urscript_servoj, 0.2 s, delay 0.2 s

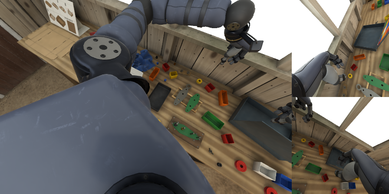R joints 67 33 -59 119 47 -98 60, 511 -81 1230, 0 0 -100, 99 17 0, 20, tips 15 29 125, 24 64 125, 6 65 125, -10 40 66, -22 39 59. L joints 73 51 -69 109 59 -71 40, 572 187 1201, 0 0 -100, -96 29 0, 25, tips 15 -26 125, 24 -67 125, 7 -67 125, -10 -40 66, -22 -39 59. Torso joints 900. Base. Head 62 66. Camera 78 52 1588, 19 36 -91, 88 -47 0
servoj([1.1752, 0.5672, -1.0312, 2.0780, 0.8133, -1.7153, 1.0395]) # right
rq_move(202) # right
set_thumb([0.015, 0.029, 0.125]) # right
set_index([0.024, 0.064, 0.125]) # right
set_middle([0.006, 0.065, 0.125]) # right
set_ring([-0.010, 0.040, 0.066]) # right
set_little([-0.022, 0.039, 0.059]) # right
servoj([1.2702, 0.8933, -1.2010, 1.9001, 1.0295, -1.2445, 0.7013]) # left
rq_move(187) # left
set_thumb([0.015, -0.026, 0.125]) # left
set_index([0.024, -0.067, 0.125]) # left
set_middle([0.007, -0.067, 0.125]) # left
set_ring([-0.010, -0.040, 0.066]) # left
set_little([-0.022, -0.039, 0.059]) # left
set_torso([0.900])
set_base([0.000, 0.000, 0.0000])
set_head([1.0820, 1.1525])

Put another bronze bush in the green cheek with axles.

rq_move(201) # right
set_thumb([0.016, 0.029, 0.125]) # right
servoj([1.1192, 1.0039, -1.2258, 1.9925, 0.7965, -1.2590, 1.0262]) # left
set_little([-0.021, -0.040, 0.059]) # left
set_base([0.000, 0.000, -0.0002])
